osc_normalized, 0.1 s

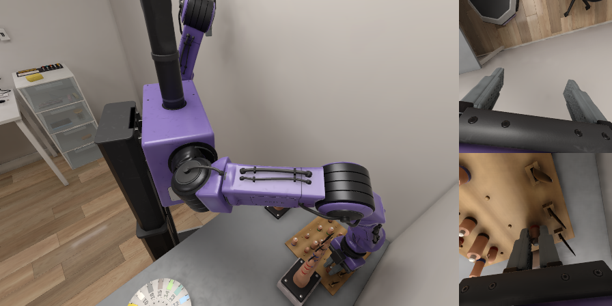R 470 -390 34, -21 -2 -98, 8 -100 0, 16. L 250 500 598, 0 0 -100, 0 100 0, 94. Base. Camera 45 -566 816, 22 72 -66, 96 -28 1

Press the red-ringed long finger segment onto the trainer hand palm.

[0.000, 0.000, 0.000, 0.000, 0.000, 0.000, 0.99, 0.000, 0.000, 0.000, 0.000, 0.000, 0.000, -1.00, 0.000, 0.000, 0.000]
